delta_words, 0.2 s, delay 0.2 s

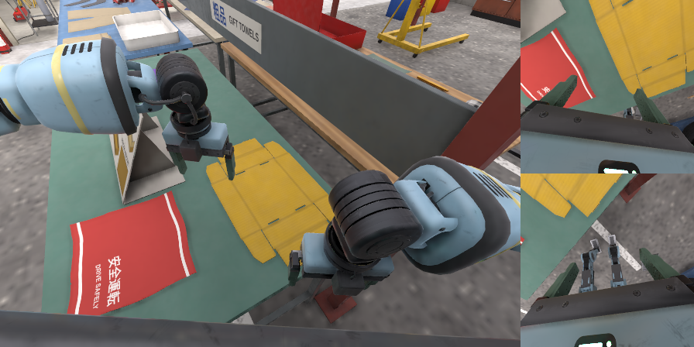R 115 419 131, 0 100 0, 100 0 -5, 110. L -120 387 354, 1 100 3, 99 -1 -17, 103. Base. Camera 1395, 0 75 67, 100 0 0

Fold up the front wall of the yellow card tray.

R right 0 L right 58 down 31 away 44 tipaway 4 cw 12 tipright 2 close 8 B500500500
